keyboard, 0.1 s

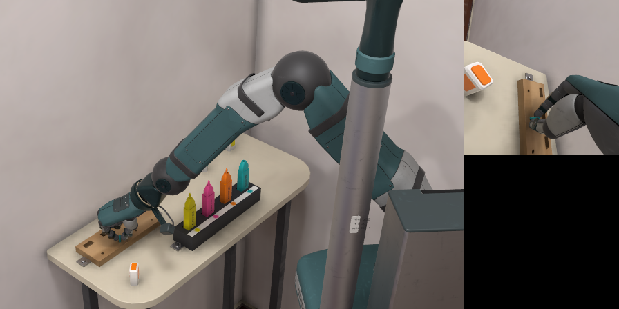R -207 1049 1231, -2 94 35, -100 0 -6, 0, tips 15 37 124, 16 55 125, 6 43 73. Base. Camera 1083, 2 56 83, 100 -3 0

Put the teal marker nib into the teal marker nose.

> r4 thumb 0 1 -1 middle 0 0 -1
